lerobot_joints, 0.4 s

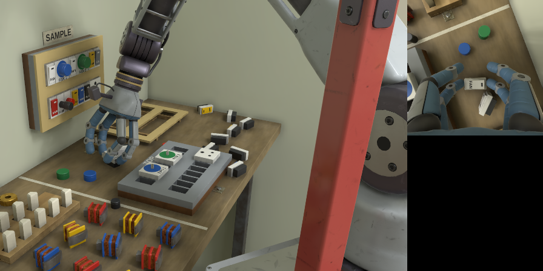R joints -11 48 93 32 48 -33, 857 211 814, -14 37 -92, 94 35 0, 42, tips 18 -28 147, 18 30 147, -18 30 146, -18 -30 146. Torso joints 381. Base. Camera -35 469 1265, 80 -45 -40, -47 -88 5
{"j1.pos": -11.1, "j2.pos": 48.4, "j3.pos": 92.8, "j4.pos": 32.3, "j5.pos": 47.5, "j6.pos": -33.1, "grip.pos": 33, "thumb_x.pos": 18.1, "thumb_y.pos": -28.0, "thumb_z.pos": 146.5, "index_x.pos": 18.4, "index_y.pos": 29.8, "index_z.pos": 146.6, "middle_x.pos": -18.4, "middle_y.pos": 30.0, "middle_z.pos": 146.3, "ring_x.pos": -18.4, "ring_y.pos": -29.7, "ring_z.pos": 146.4, "t1.pos": 380.8, "forward.pos": 0.0, "left.pos": 0.0, "turn_left.pos": 0.0}

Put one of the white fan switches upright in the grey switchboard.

{"j1.pos": -11.2, "j2.pos": 47.7, "j3.pos": 92.8, "j4.pos": 31.2, "j5.pos": 48.0, "j6.pos": -31.8, "grip.pos": 7, "thumb_x.pos": 18.1, "thumb_y.pos": -10.8, "thumb_z.pos": 140.5, "index_x.pos": 18.4, "index_y.pos": 4.7, "index_z.pos": 138.5, "middle_x.pos": -18.4, "middle_y.pos": 6.0, "middle_z.pos": 138.5, "ring_x.pos": -18.4, "ring_y.pos": -5.1, "ring_z.pos": 138.6, "t1.pos": 380.7, "forward.pos": 0.0, "left.pos": 0.1, "turn_left.pos": 0.0}
